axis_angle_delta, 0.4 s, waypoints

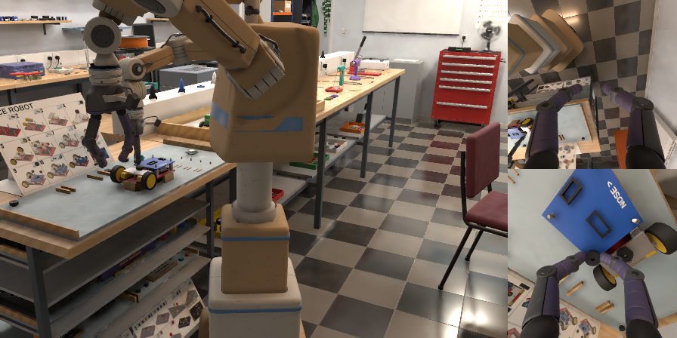R 383 -371 88, 0 0 -100, -23 97 0, 18, tips 0 -17 146, 0 18 147. L 308 307 302, 0 -1 -100, 63 78 0, 31, tips 0 24 146, 0 -23 147. Base. Camera 88 1237 588, -6 -95 -32, -100 6 2

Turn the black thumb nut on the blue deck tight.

right position: 0.0 0.0 0.0; rotation: 0.00 0.00 -1.00 51.1; gripper: 0.4; thumb: 0.0 1.3 -0.5; index: 0.0 -1.9 -0.8
left position: 0.0 0.0 0.0; gripper: 3.1; thumb: 0.0 0.0 0.0; index: 0.0 0.0 0.0
